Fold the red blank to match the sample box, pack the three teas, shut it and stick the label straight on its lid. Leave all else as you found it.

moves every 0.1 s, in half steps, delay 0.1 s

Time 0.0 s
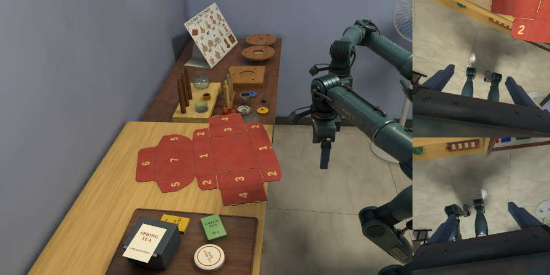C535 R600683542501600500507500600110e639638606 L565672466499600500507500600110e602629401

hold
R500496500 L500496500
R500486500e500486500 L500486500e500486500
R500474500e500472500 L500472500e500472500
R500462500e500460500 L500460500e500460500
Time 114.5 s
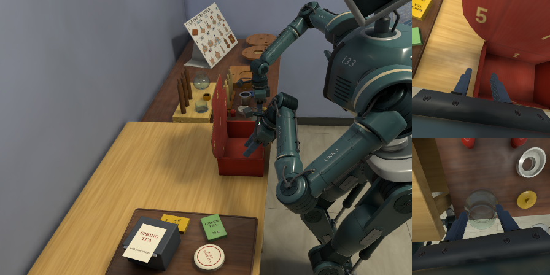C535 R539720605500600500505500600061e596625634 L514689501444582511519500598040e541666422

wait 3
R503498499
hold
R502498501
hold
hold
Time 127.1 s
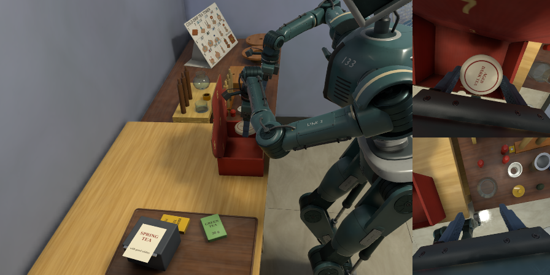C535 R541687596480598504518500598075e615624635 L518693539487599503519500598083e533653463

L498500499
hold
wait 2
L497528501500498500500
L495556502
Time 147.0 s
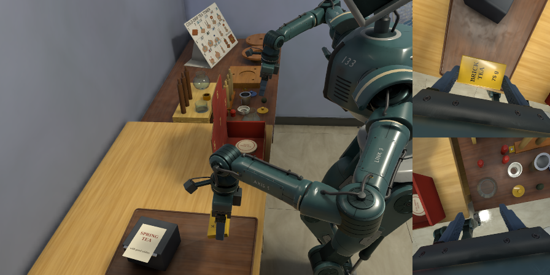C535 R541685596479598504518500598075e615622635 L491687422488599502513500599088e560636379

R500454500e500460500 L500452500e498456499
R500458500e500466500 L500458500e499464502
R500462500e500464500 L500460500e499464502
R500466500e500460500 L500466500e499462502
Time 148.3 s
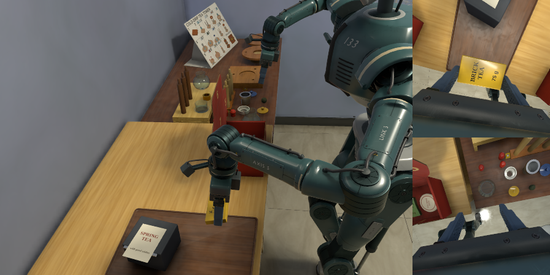C535 R541673596480598504518500598075e615610636 L491675422487599502513500599088e561623380

B483478494
B479472493
B476468492
B475467492
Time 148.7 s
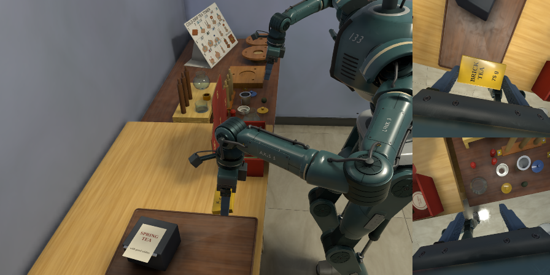C535 R551673607480598504520500598075e627610646 L498675434487599502515500599088e568623391

B476468492
B478470492
B481475493
B485481495
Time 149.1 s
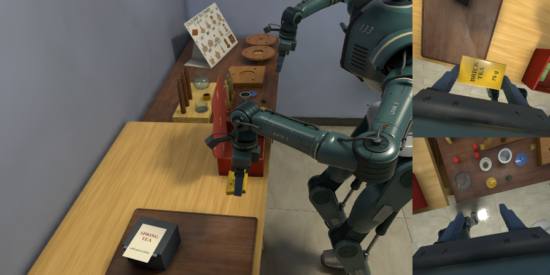C535 R565673621480598505522500598075e641610658 L507675450487599502517500599088e576623405

B491488497
L499502497
hold
L499502497501500498500
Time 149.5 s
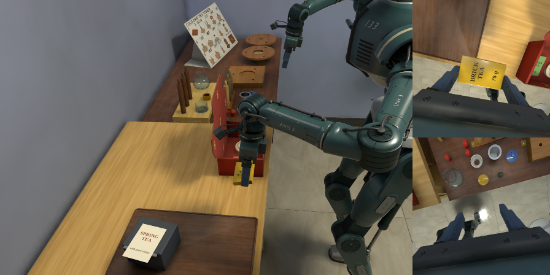C535 R569673626480598505523500597075e645610661 L511675455487599502518500598088e578623408

hold
hold
hold
hold
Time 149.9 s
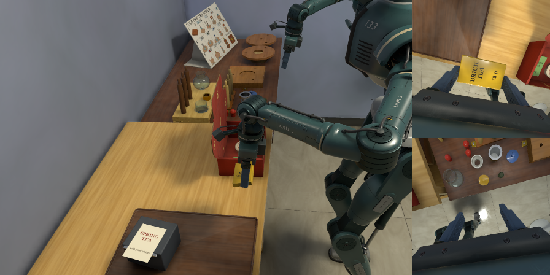C535 R569673625480598505523500597075e644610661 L510675454488599502518500598088e577623408

L500506504501500503500
L501542528502500517500
L504576558505500530500
L507570591504500527500
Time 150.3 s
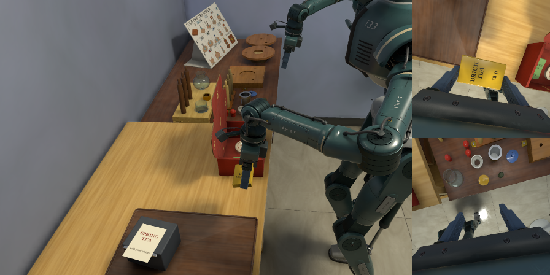C535 R569673625480598505523500597075e644610661 L510684460477597504518500598088e579627407

L505538615504500518500
L506516627
L506504627
L508498628e434526583
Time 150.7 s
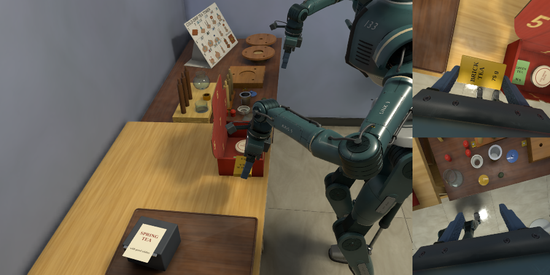C535 R569673625480598505523500597075e644610661 L512689486470595506518500598088e569636419

L506498627e438522589
L506498627e445522598
L507500630e450520605
L507498630
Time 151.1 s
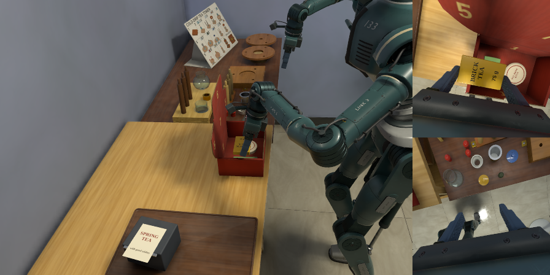C535 R569673625480598505523500597075e644610661 L513689513470595505518500598088e557640440

L505502624
L506514611
L506526593
L504520554
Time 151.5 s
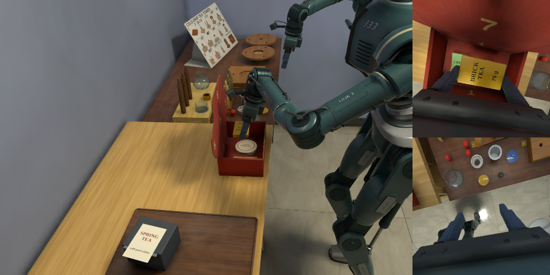C535 R569673625480598505523500597075e644610661 L515690535470595505518501598088e553642457

L502508519
hold
hold
L500500500
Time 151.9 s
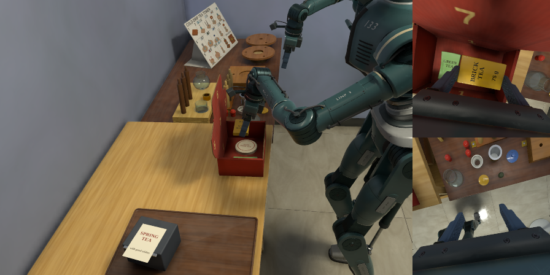C535 R569673625480598505523500597075e644610661 L515692539469595505518500598088e553644464

hold
L498516499
L496548498
L496570500e512520504
L498576499
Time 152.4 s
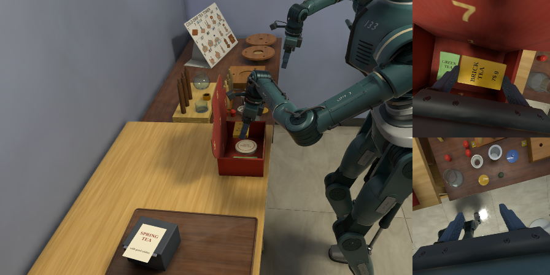C535 R569673625480598505523500597075e644610661 L514699539470595505518500598088e554647464

L500562500
L502544501
L499524502500500500509
L500510500
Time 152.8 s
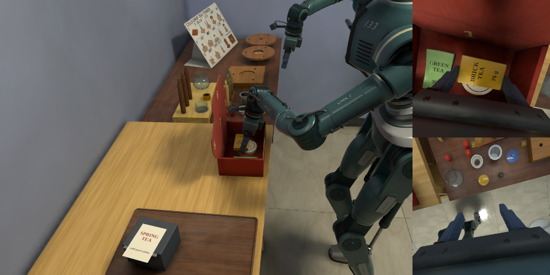C535 R569673625480598505523500597075e644610661 L514711539469595505518500598088e556650466

hold
hold
hold
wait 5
R459492474494472511465 L498454499
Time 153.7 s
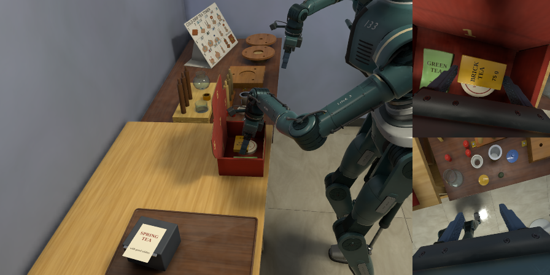C535 R569673625480598505523500597075e644610661 L514711539470595505518500598097e556651466

R416482450488444519500 L499410497
R397476438485430524500 L500388491499506497500e474452480
R400476437485430524500 L502394479496518495500e474446471
R403476436485432524500 L505398451491538491500
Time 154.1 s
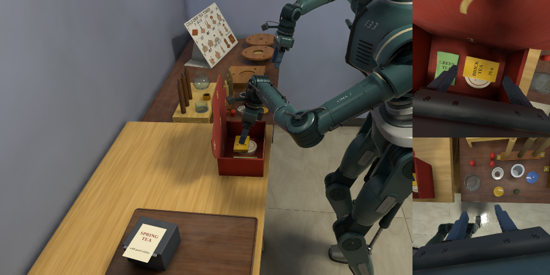C535 R552670615469594486483509598048e632609661 L514694538471595506521501598097e552642461

R403476436485432524500 L509404426485556485500
R403476436484430526500 L507406416482566482500
R406476438484430526500 L506408424481570484460
R407476441487432525500 L502410445485570485460
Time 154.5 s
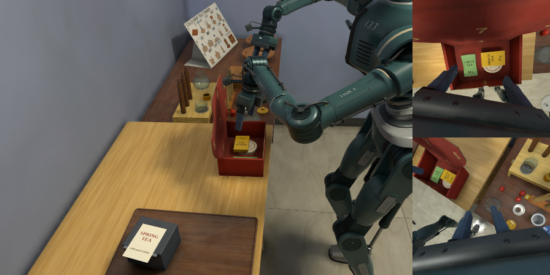C535 R532665601468585459436513576040e614609658 L516673523483598505558506581096e550629449

R410478440487432525500e394508461 L493412465489572487460
R410478440487430525500 L486416484490572488463
R413484437485434524500 L483416498491572491500e485428515
R435514430489452517500 L482416504493572492500
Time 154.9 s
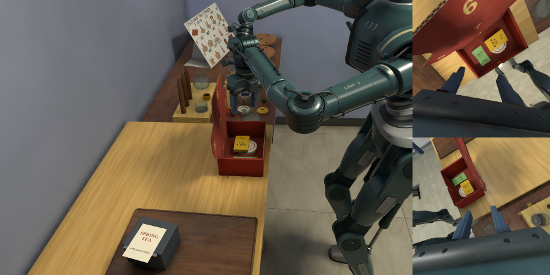C535 R512660588481575436406505534040e590612647 L514654517494600503591505540060e547617449

R458542429494474511500 L478420504495570493500
R479536453499490506500 L458438507497560494500
R493516483 L433460512497548496500e491438552
R499502502 L411484519499532497500e492448568
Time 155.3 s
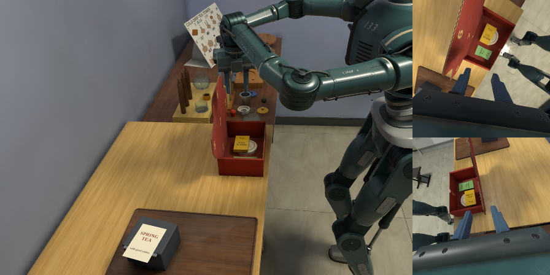C535 R505666576489571430401500516040e582617640 L509640518499600501600501499045e545608455

L405500518500518500500
L436510510499508502500
L474506502
L496502500
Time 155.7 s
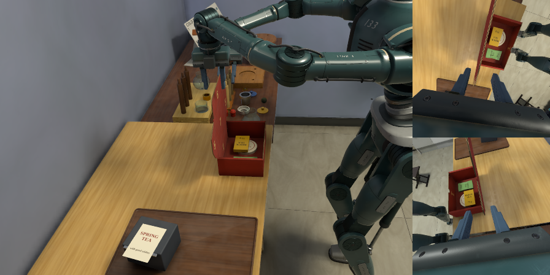C535 R505666577489571430401500516040e582616640 L492639521501600500598499482045e544601469

hold
R499502497500500500476 L500504500500500500471
R497514487 L500520500
R495526475 L498538499
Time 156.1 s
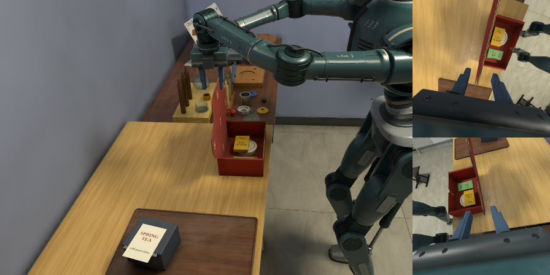C535 R505667576488571430401500516036e581617639 L492639521500600500598500482039e544602469

R494534468 L497550501
R493536465 L497550501
R493536465 L502550501
R494534468 L501544498
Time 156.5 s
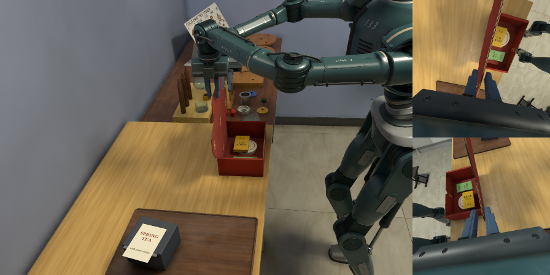C535 R504674569489571430401500516016e578621635 L492649521500600500598500482016e544608468

R497520480 L500528500
L500510500
hold
R500498500500500500484 L500500500500500500484
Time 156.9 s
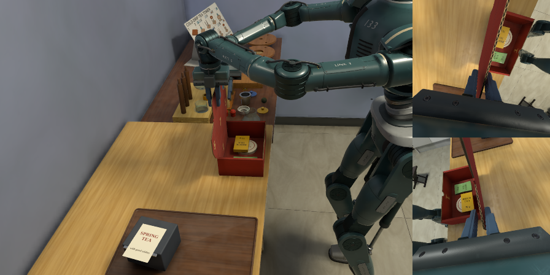C535 R503677566488571430401500516016e577622634 L492654521500600500598500482016e544610467

R500500500 L500500500
R500500500
hold
hold
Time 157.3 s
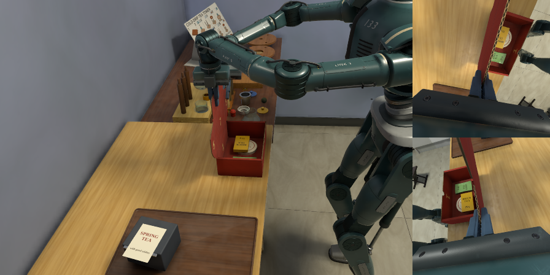C535 R503677566488571430401500516002e577622634 L492654521500600500598500481002e544610467

hold
hold
hold
R501500498499498502504 L501500498504498522504
L506500497508498545500e508504414
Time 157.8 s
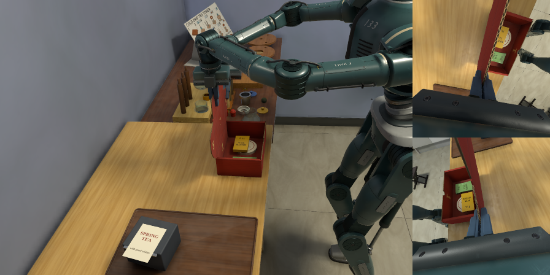C535 R503677566489571430401500516002e577622634 L492654521495600501598505481002e544610464

L510502494510496555500
L511504497509496556500
L508506497510498559500
L508506497510498559500
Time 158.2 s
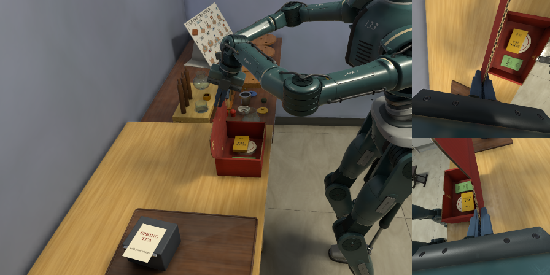C535 R503677566488571430401499516002e577623634 L494655521456590509588544483002e548612446

L508508497509496556500
L506510497509496556500
L505510496508496558500
L504512497508496558500
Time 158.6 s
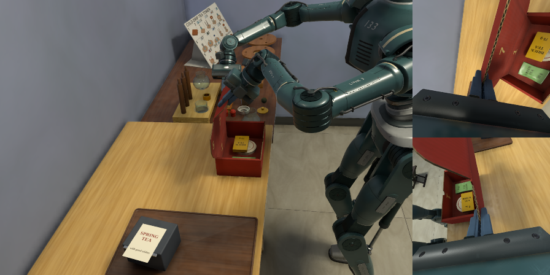C535 R503677566488571431401499516002e577623634 L497656520424564515562577488002e552619437

L502512496509496556500
L500512496510496555500e513548497
R503500499 L498514495512496556500e513552505
L497514496511494557500e511556513
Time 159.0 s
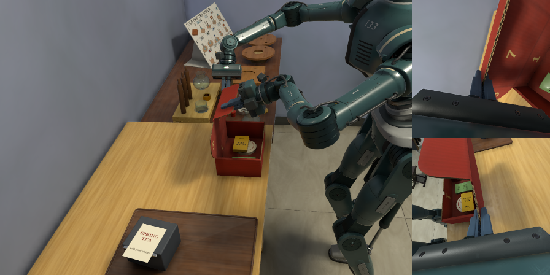C535 R503677566488571431401499516002e577623634 L498658520406527520526596495002e555629435

L496514495511494557500
L496514495510494555500
L494514495511492553500
L494514495512492551500e502546544
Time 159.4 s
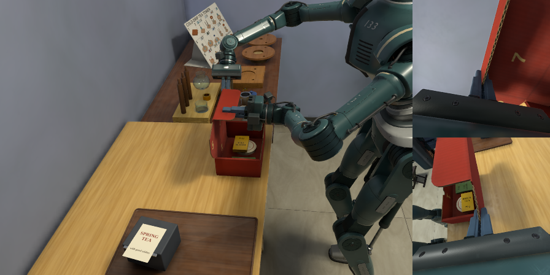C535 R503677566488571431401499517002e577622634 L498661521403485521485599503002e558640439

L494510495509494534500e499530536
L496504495504494513500
L496502495
hold
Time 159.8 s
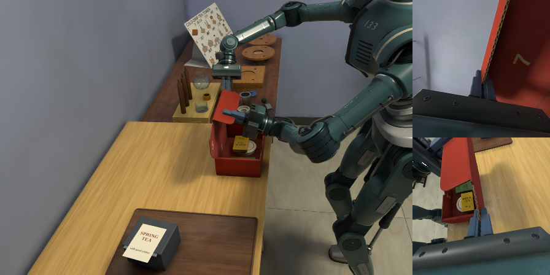C535 R503677566488571431401499516002e577623634 L498662521407469520469595506002e558644443

L496502495502494496518
L496498495498494478500
L498492495493494456532
L504488497492496446500
L512486499491498444500e491452475
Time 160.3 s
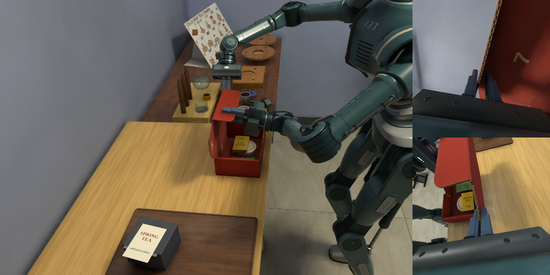C535 R503677566488571431401499516002e577623634 L497661520402489518490599502025e557639438

L536472496491500444500e491444475
L560458488490500441505e493438469
L551458466489500443500e503436459
L526462446489500447500e513430444
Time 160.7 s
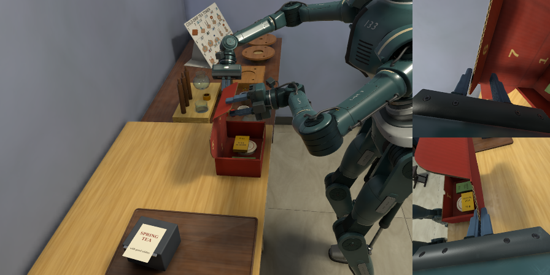C535 R503677566489571430401500516002e577623634 L506654518407531517531595495040e556626432

L497470428491500452500
L477476418492500455500
L467480411493500456500
L465484412498502456500
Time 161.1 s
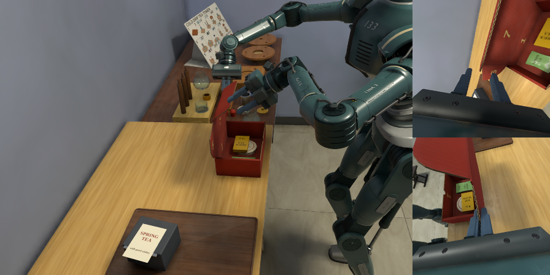C535 R503677566489571430401500516002e577623634 L504648502423562514561578488040e563614419

L463498429510508451500
L461514446522514444500
L462526465534518443500
L466530478539518446500
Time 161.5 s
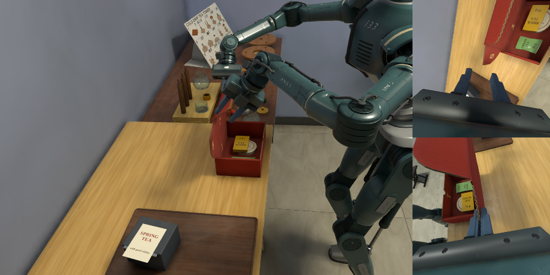C535 R503677566489571431401500516002e577623634 L496648488452584526585552489040e568611414

L468530483540518449500
L467528485539518450500
L471524487535516458500
L475522492532514465500
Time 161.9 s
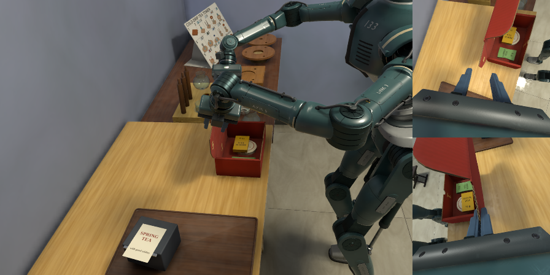C535 R503677566489571431401500516002e577623634 L489654484489583554597520488040e561617422

L477522493528510467500
L486536511520508474500
L497552537513506484500
L503546538506502492500
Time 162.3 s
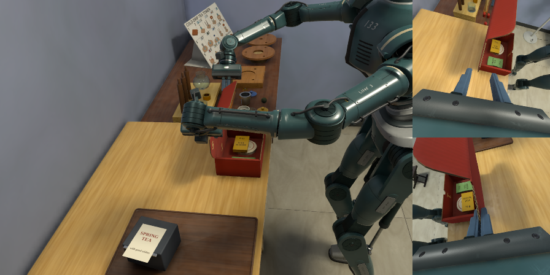C535 R503677566489571430401500516002e577623634 L485660485511572569598502482040e553622435

L501522516
hold
hold
hold
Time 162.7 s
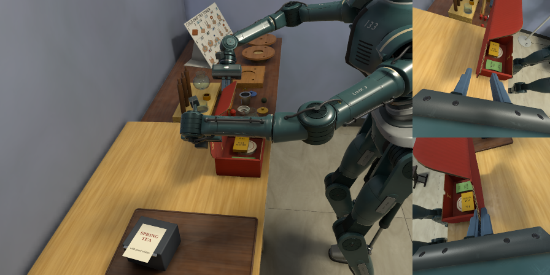C535 R503677566489571431401500516002e577623634 L486665489513570570598500482040e553624437

L500500500
L498504504500500500476
L496516516500504500500
L494528529500506500500
L499534536
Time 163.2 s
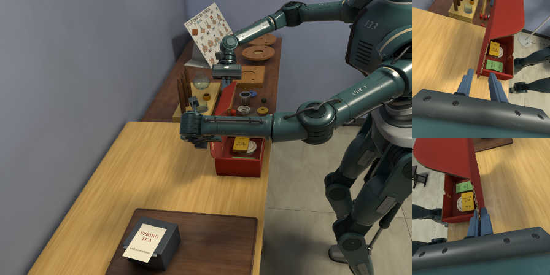C535 R503677566489571431401500516002e577623634 L485667491514570570598500480024e551625441

L505534534
L508536533e497514510
L507532531e498508508
L504516518e498504504
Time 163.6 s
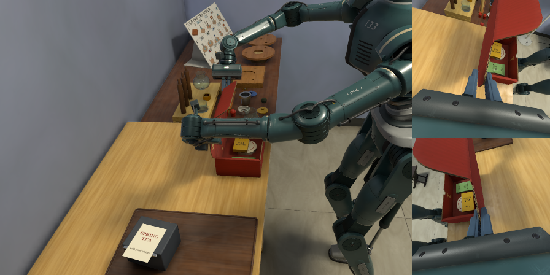C535 R503677566489571430401500516002e577623634 L486675498515570569598500479016e551628443

L502504505
hold
L500500500500500500484
L500500500
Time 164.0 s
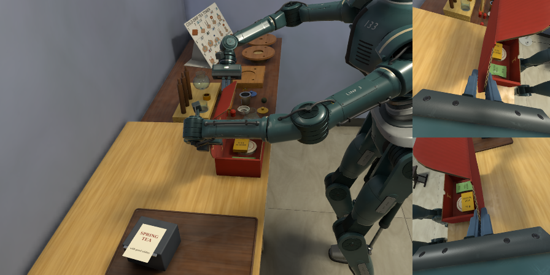C535 R503677566489571430401500516002e577623634 L486676500515571569598500479014e551628443

hold
hold
hold
hold
